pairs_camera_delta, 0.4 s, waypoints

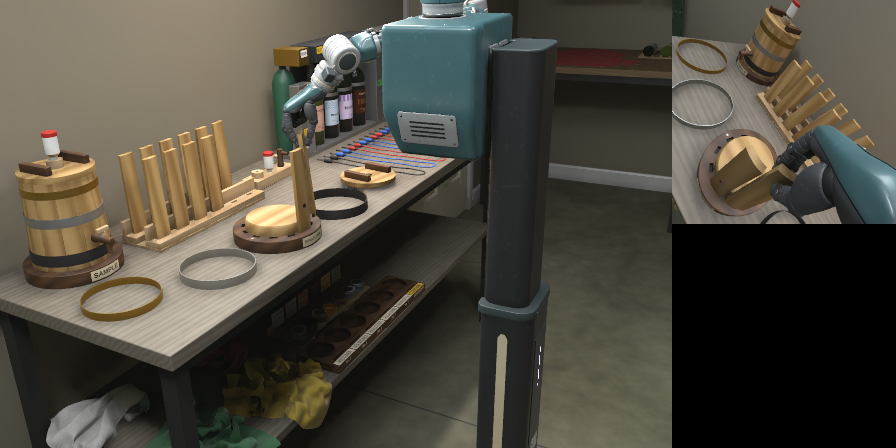R -81 -198 1667, 6 92 38, -99 2 12, 7, tips 15 35 125, 24 56 126, 6 56 125, -11 43 56, -22 42 51. Base. Camera 676, -4 -93 -37

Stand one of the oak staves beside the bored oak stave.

position x=+0 y=+4 z=+0 rotation rx=-0.3 ry=-1.9 rz=+0.9 grip=-7 thumb thumb_x=+2 thumb_y=+17 thumb_z=-5 index index_x=-2 index_y=-9 index_z=-3 middle middle_x=+0 middle_y=-7 middle_z=-3 ring ring_x=+0 ring_y=+0 ring_z=+0 little little_x=+0 little_y=+0 little_z=+0 | base forward=+0 left=+0 turn_left=+0.0
